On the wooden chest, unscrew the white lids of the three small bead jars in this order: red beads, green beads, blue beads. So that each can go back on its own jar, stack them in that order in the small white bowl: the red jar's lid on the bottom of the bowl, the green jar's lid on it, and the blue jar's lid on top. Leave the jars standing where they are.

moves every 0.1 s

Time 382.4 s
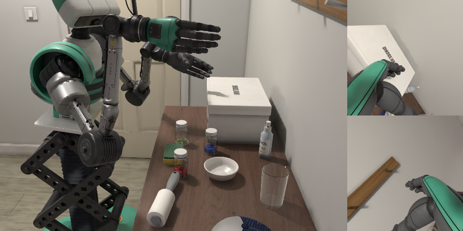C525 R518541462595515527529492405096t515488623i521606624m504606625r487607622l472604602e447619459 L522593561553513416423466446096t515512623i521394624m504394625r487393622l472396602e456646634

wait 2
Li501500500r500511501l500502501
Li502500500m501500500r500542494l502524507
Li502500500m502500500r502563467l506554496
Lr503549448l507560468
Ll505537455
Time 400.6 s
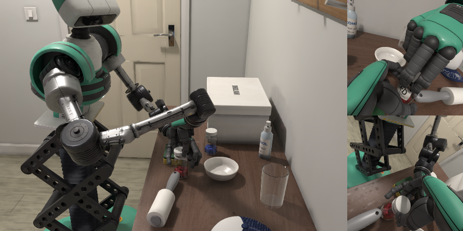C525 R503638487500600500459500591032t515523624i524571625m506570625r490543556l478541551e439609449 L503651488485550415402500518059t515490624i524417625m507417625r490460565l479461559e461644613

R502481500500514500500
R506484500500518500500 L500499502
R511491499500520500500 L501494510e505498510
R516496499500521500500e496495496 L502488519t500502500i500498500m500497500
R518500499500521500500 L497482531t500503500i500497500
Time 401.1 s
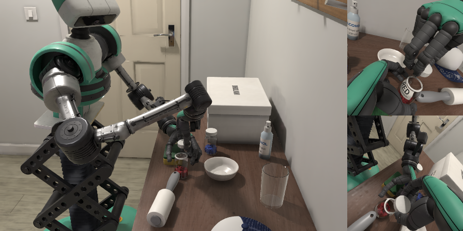C525 R507632487500600500488500599032t515523624i524571625m506570625r490543556l478541551e437607447 L504649491485550415402500517059t515491624i524416625m507416625r490460566l479461560e462644617

R518501499500521500500 L487479537500499499500
R518503499500521499500 L470480537501495496500
R517503499500521499500 L457483533501490492500e466518522
R517502499500520499500 L451486532501488491500e458520518
R518501499501520499500 L452488533500488492500e456517518
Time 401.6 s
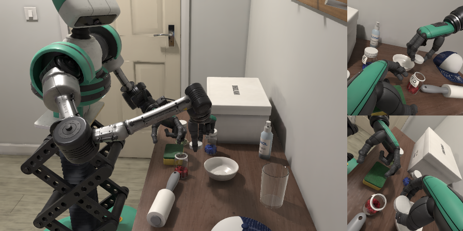C525 R516633486500600500524500597032t515523624i524571625m506570625r490543556l478541551e436606446 L490640509499552414401509506064t515493624i524414625m507414625r490460566l479461560e451650630

R518502499501521499500 L457495538499489494500e456512526
R518503499500521500500 L464502544499490495500e459505537
R517505500499521500500 L477512549499492497500e463496548
R517507500500521500500 L489519550498493498500e469486555
R516509500500521499500 L502524550498495499500e477477558
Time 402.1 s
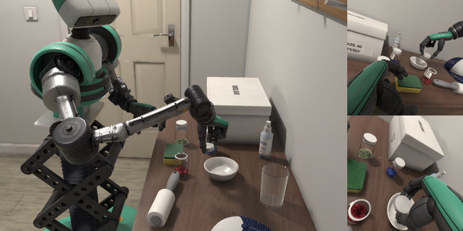C525 R525636486499600500557500582032t515523624i524571625m506570625r490543556l478541551e436607446 L476642531517550415402516490064t515493624i524414625m507414625r490460566l479461560e432650649

R515510499500521499500 L511525549497497501500e485471555
R514512499500520499500 L525520544497499503500e498469548
R514512499500520500500 L536511538497500504500e510469538
R514512500500521500500 L547500528496501505500e524472526
R513513500500521500500 L551493517496502507500e532477515
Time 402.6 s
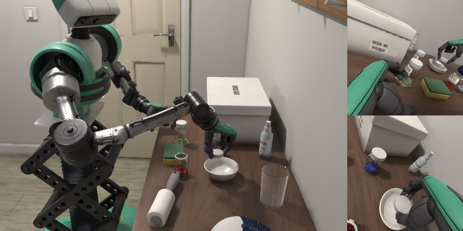C525 R533641485499600500582500557032t515523624i524571625m506570625r490543556l478541551e436608447 L489650551516546413401510487064t515493624i524414625m507414625r490460566l479461560e433636671

R510514499500521499500 L547491504496503508500e535485503
R506514499500519499500 L537494496496504507500e530491496
R502510499500513499500 L521498495e519496496
L507499498499501502500e507499498
Le501500499
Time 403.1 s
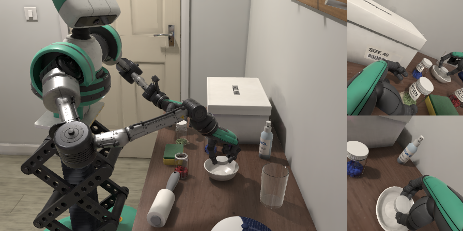C525 R536647485500600501594500534032t515523624i524571625m506570625r490543556l478541551e435610447 L505648551508542410400500492064t515493624i524414625m507414625r490460566l479461560e445631671

R500499501 L499500500
Rt502520495i499490498m499491498
R499505500
R496514498
R495520498
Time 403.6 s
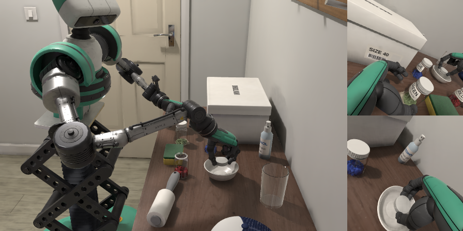C525 R535649485500600500594500534032t515524624i524571625m505570625r490543556l478541551e434611447 L505648551508542410400500491064t515493624i524414625m507414625r490460566l479461560e445631671

R497519499t501518496i499491498m500492498
R500516500
R501511501t501516496m501493498
R500507500t501508498i499496499m500496499
Rt501500500i499500500m499500500
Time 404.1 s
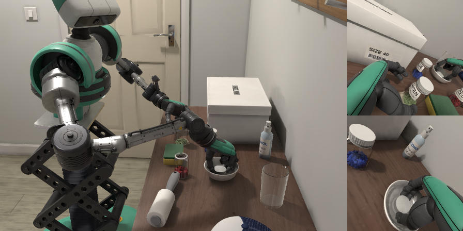C525 R535656485500600500594500534033t515523624i524572625m506571626r490543556l478541551e433612447 L505648551508542410400500491064t515493624i524414625m507414625r490460566l479461560e445631671

Rt500499500i500501500m499501500
R500500500t500499500i500501500m500502500
Rt500498500i500502500m500502500
Rt500497500i500502500m500503500
Rt500496500i500502500m500503500
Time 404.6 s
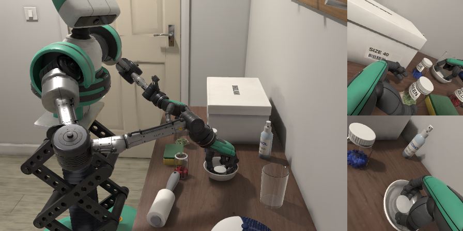C525 R535656485500600500594499534037t516522624i524575625m505573626r490543556l478541551e433612447 L504648551508542410400500491064t515493624i524414625m507414625r490460566l479461560e445631671

Ri500501500m500504500
Rt500495500
hold
Rt500494501m500504500
hold
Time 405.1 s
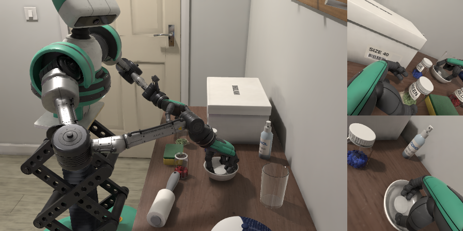C525 R535656485501600500594499534039t515521623i524576625m505574625r490543556l478541551e433612447 L504648551508542410400500491064t515493624i524414625m507414625r490460566l479461560e445631671

Rt500494501
hold
Rt500493501
Rm500504501
R500499500m500505501
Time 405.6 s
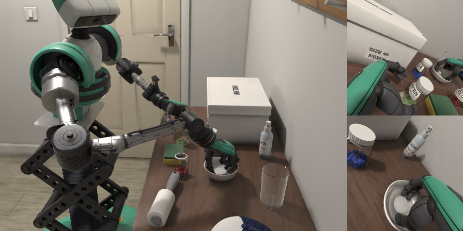C525 R535656485501600500594499534039t515520624i524576625m505574625r490543556l478541551e433612447 L504648551508542410400500491064t515493624i524414625m507414625r490460566l479461560e445631671

R500491500t500493501
R499480500500501501500t500490500i500502500m500507500r500500501l500500501
R498470503500507500500t500490499i500506500m501511499r500499502
R495466509500514500500t500496500i500506500m501505500r500498506l501498505
R490472519500518500500t500501500m501501500r500499504l500499503
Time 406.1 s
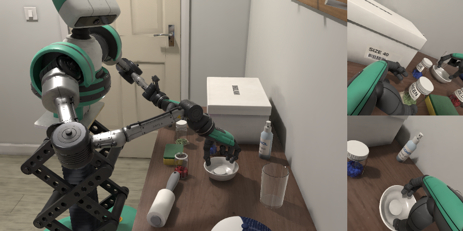C525 R534646486500600500597500525059t515509624i524581625m506585625r490541559l478541553e433610446 L505648551508542410400500491064t515493624i524414625m507414625r490460566l479461560e445631671

R485481528500519500500m500497500l501497504
R481488534500520501500m500498500r500500502l501498503
R480490535500520501500
R479492535500520501500r500500502
R478492534500520500500r500500502l500501501
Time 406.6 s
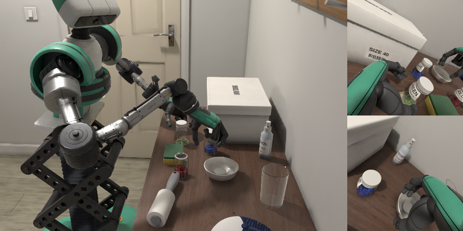C525 R525639501500600500600500491056t515511624i524582625m506583625r490541563l479538558e438613449 L504648551508542410400500491064t515493624i524414625m507414625r490460566l479461560e445631671

R477492533500520500500r500500502
R476492533500519500500r500500502l500501501
R476493533500519501500
R477493533500519501500r500499501l500500501e531508528
R481493532500517502500e533493522
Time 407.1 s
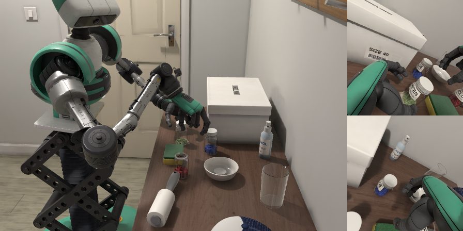C525 R513635518501600500591499458056t515511624i524582625m506582625r490541566l479539559e449619460 L504648551508542410400500491064t515493624i524414625m507414625r490460566l479461560e445631671

R485493530500515501500e536463510
R488493527500514501500e537439505
R489494528500516502500e538429510
R490493531500517502500e537431524
R491498531500518502500e532444532
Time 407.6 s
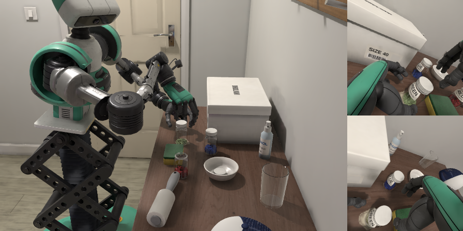C525 R507632533501600500576499435056t515511624i524582625m506582625r490540566l479539560e468593467 L504648551508542410400500491064t515493624i524414625m507414625r490460566l479461560e445631671

R492504527500518501500e524460532
R495506516500512501500e514479523
hold
R500500500
hold
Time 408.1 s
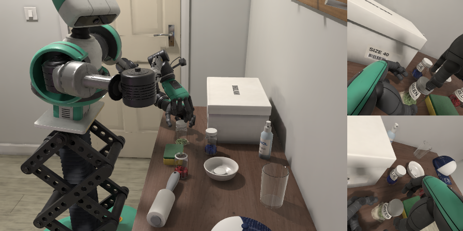C525 R505633540500600499564499423056t515511624i524582625m506582625r490540566l479539560e474582476 L504648551508542410400500491064t515493624i524414625m507414625r490460566l479461560e445631671

hold
R500504502t500502500i500499500m500499500 L501504491t500497500i500502500m500501500
R501508502t500508500i499496500m500496500r500500499l500500499e501496502 L501508482t501491500i500504500m499503500r500500499l500500499
R501512502t500503500i500498500m500498500r500501500l501500500e502492504 L502510477t500497500i500503500m500502500r500501500l501500500
R501513501t501511499i499494500m500494499r500500498l501501499e501489502 L502509480t500493500i500504500m500503500r500500499
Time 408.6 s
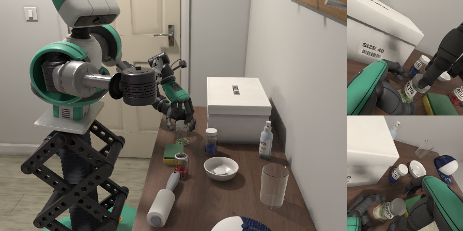C525 R506636540500600500564500424048t515516624i524579625m506580625r490540566l479539559e475581477 L505650545507542410400500492056t515487624i524417625m506416625r490460566l479461559e446636666

R500513501t500501500i500498500m500498500r500500501l500500501e501492502 L502507485t501481498i499510500m500510499r500500498l500500498
R500509500t500507499i500496499m500496499r499500500l500501500e500493501 L500504490t500498500i500503500m500504500r500500501l500500501
R500506500t499497500i500499500m500499500r500500501l500500501e500496500 L500503495t500492499i500505499m500505499r500499500l500500499
R500502500 Lt499507500i500499500m500499500r500500501l500500501
Lt499507501m500499501
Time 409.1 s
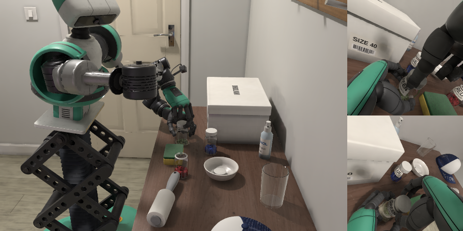C525 R506640540500600499564500423042t515519624i523576625m506576625r490540566l479539560e475578478 L505652541508542410400500492044t515481624i524422625m506422625r490460565l479461559e447639661

Rt500502500m500501500 L500500500t500496500i500503500m500502500
Rt500504500i500498500m500498500 Lt502475496i499512499m499511498r500500498l500500498
Rt501517497i500491498m500492498r500500498l500500498 Lt504460487i498519496m499518494r500500497l501500497
Rt500502500i500496500m500496500r499500500l500500499 Lt501494499i500503500m500503500r500500501l501500500
Rt500503500 Lt502481496i499511499m500510498r500499499l501500500
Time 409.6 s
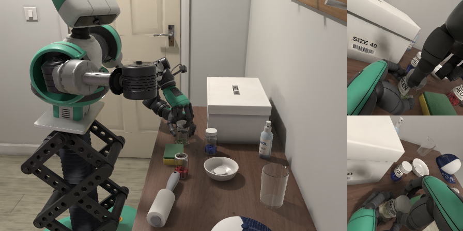C525 R506640540500600500564500424035t515524624i524573625m506574625r490540565l479539559e475578478 L505652541508542410400500492041t515480624i523423625m506423625r490460564l479461557e447639661

Rt501515497i499492499m500493499r500500498l500500499 Lt503469491i499516497m500515496r500500497l500499498
Rt503528491i499486496m500487496l501500497 Lt504465488i498518496m500517494r500500497l500500497
Rt504537484i498480494m499482493r500500497 Lt504460485i498520495m499519493r500500497l500500498
R499501500t504537484i498480494m499481493r500500497l501501498e500494501 Lt505460484i498521495m499520493r500500497l500499498
Rt504538483i497477493m500479492r500500497l501501498e500490502 Ll501499498
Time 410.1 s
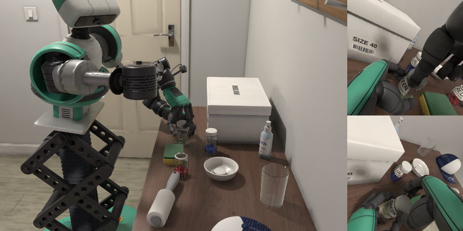C525 R506640540500600500564500424031t515527623i524572625m505573625r490540562l479540556e475577478 L505653541508542410400500492040t515479624i523424625m506424625r490460560l479460555e447639661

Rr500500497l500500498 Lt505460484r500499497l501499498
R500501500r500500497l500500498 Ll500499498
R500501500
Rt505538483r500501498l500501498 Lr499499498l500499498
hold
